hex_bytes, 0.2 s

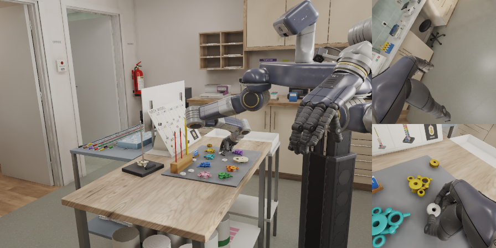R 179 558 1606, -41 91 -3, -6 0 100, 13, tips 18 26 107, 18 65 108, 6 44 65, -10 41 59, -21 40 53. L 259 180 577, 0 100 0, 92 0 40, 96, tips 15 12 123, 21 -106 124, 4 -106 125, -13 -107 122, -28 -104 102. Base. Camera 565, -1 23 97, 100 4 0

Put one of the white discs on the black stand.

8F08066ED800800800FFF7FC7EB8038008008008008077F48018077F47FE80C7F58048027FE800800800000800800800800800800800800800800800800800800800800800800
